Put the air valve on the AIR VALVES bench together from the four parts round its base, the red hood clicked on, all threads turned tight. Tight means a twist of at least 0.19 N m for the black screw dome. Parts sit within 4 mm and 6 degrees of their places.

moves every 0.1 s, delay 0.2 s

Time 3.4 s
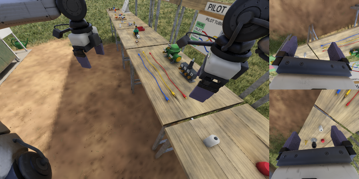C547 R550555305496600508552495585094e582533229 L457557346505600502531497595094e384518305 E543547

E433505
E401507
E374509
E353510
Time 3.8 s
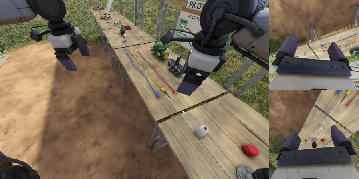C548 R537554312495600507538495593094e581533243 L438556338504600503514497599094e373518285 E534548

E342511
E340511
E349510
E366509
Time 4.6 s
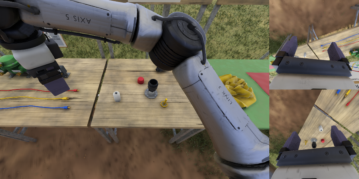C552 R439553298491600498430495571094e520531311 L377555218499600505415497552094e399517137 E467552

hold
hold
hold
hold
hold
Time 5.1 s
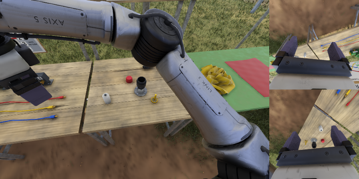C552 R433553292491600497423495564094e512531313 L379555206499600505410497543094e409516128 E461553

R507504503501504500460
R516510507502510500460
R529518513503517501460
R538524517504523502460
R543527520504526502462
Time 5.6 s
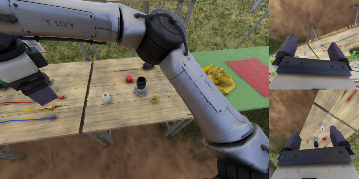C552 R437556294491600500429493571084e515531315 L379555206499600505410497543094e410517128 E461553

R544527520504526503500
R544527520504526504500
R543527519504526504500
R543527520504526504500
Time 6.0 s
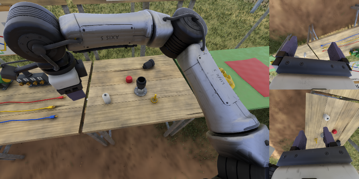C552 R455567302488599510460486591048e533534326 L379555206499600505410497543094e409517128 E461553

R543527520504526505500e545507511
R544527520504526506500
R544526519504526507500
R544526519504526508500
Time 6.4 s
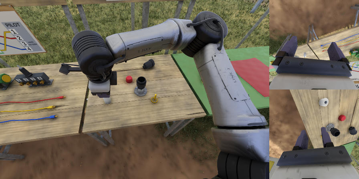C552 R473578310487597521498479598042e552537332 L379554206499600505410497543094e410516128 E461553

R543527519504525508500
R543527520503525509500
R543527520503525509500e548520499
R543527520503525510500e548520495
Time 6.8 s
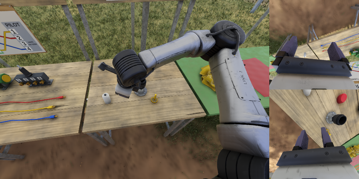C552 R492590318486594532536475590042e572544335 L379554206499600505410497543094e410516128 E461553

R543527519504524511500
R544527519504524512500
R544526519503523512500
R543527520503523512500
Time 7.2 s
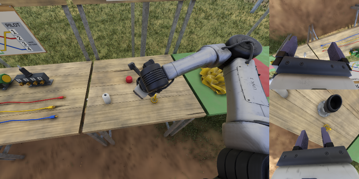C552 R510601326484589542569480570042e592553333 L379555206499600505410497543094e409517128 E461553

R542528520503523513500
R538529519503520513500
R532529517502517511500
R519525513501511507500
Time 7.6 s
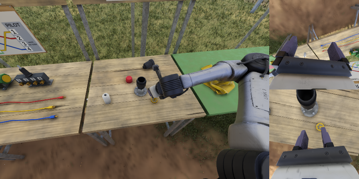C552 R528613335483584551591493542042e614565324 L379555206499600505410497543094e409517128 E461553

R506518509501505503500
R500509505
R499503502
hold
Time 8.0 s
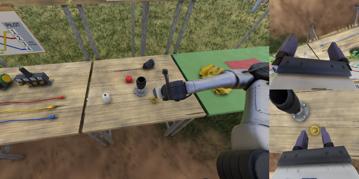C552 R535622340483582555596500529042e624571318 L379555206499600505410497543094e409517128 E461553

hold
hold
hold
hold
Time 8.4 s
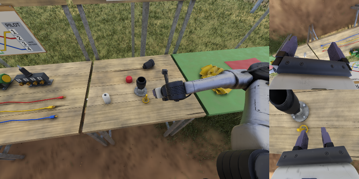C552 R535623340483582555596500529042e623571318 L379555206499600505410497543094e409517128 E461553

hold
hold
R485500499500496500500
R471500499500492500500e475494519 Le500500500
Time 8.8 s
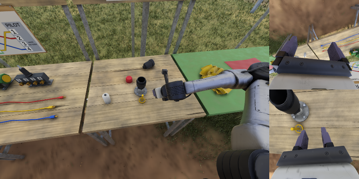C552 R535623340483582555596500529042e623571318 L379555206499600505410497543094e409517128 E461553

R461500499500490500500e467493523
R460500499500490500500e466494521
R465501498500491500500e470494518
R472500499500493500500e474497513
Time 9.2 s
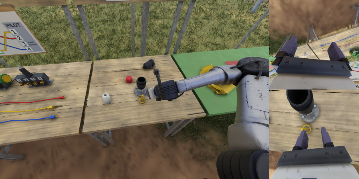C552 R523623339477582553592500540042e615569324 L379555206498600505410497543094e409517128 E461553

R483499499500495500500e485499507
R493500499500498500500e495499503
Re499500500
R501500500
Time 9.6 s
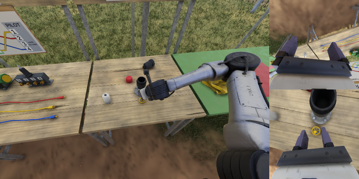C552 R513623339473582550588500548042e604568330 L379555206499600505410497543094e410517128 E461553

hold
R500501501
R498511504
R496520507
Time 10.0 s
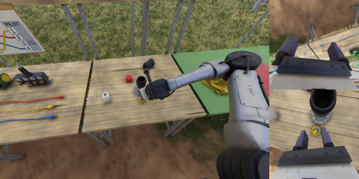C552 R513621339473582550588500548042e604567330 L379553206499600505410497543094e410516128 E461553

R496521507
R497519506
R498515505
R498511504
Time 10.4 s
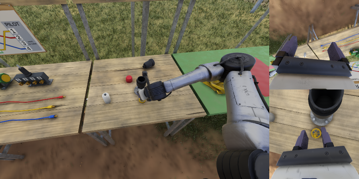C552 R511629342473582550588500548042e602569331 L379554206499600505410497543094e410516128 E461553

R499506502
hold
hold
hold
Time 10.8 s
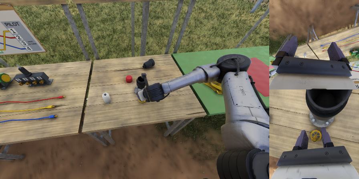C552 R511633343473582550588500548042e601571332 L379554206499600505410497543094e410516128 E461553

R500499500500500500467
hold
R500500500
hold
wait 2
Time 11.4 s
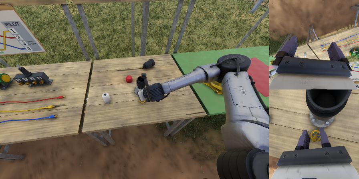C552 R511633343473582550588500548029e601571332 L379554206499600505410497543094e410516128 E461553

hold
hold
R500492500500500500497
R500477501e504489498
